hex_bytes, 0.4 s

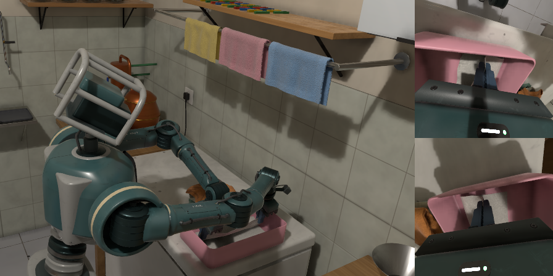R 260 876 1342, 0 97 24, 52 20 -83, 2. L 50 878 1224, -16 96 24, -50 -29 81, 2. Base. Camera 927, 3 39 92, 100 -8 0

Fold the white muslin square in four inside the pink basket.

7EB8EE89A8017DE7F0FBB7FC71D892800800800FEC800800800
